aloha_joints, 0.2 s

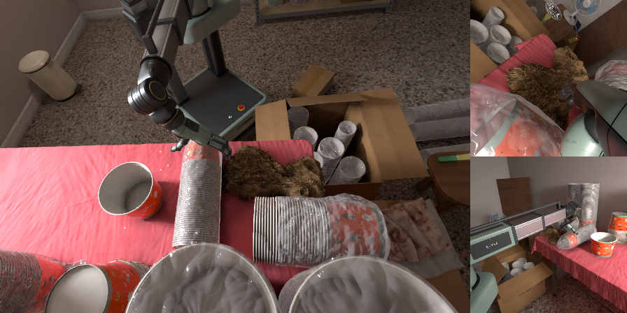R joints 42 94 145 145 -152 80 84, 643 -437 834, 10 -30 -95, 69 70 -15, 96, tips 15 -37 106, 21 130 107, 3 131 108, -13 131 104. Torso joints 488. Camera 1032 -534 1450, -43 23 -87, 66 74 -13
[0.740, 1.642, 0.145, 0.145, -2.644, 1.392, 1.469, 1.00, 0.015, -0.037, 0.106, 0.021, 0.130, 0.107, 0.003, 0.131, 0.108, -0.013, 0.131, 0.104, 0.488]

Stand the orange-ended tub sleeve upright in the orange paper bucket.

[0.739, 1.665, 0.177, 0.177, -2.654, 1.517, 1.539, 1.00, 0.015, -0.037, 0.106, 0.021, 0.130, 0.107, 0.004, 0.131, 0.108, -0.013, 0.131, 0.105, 0.488]
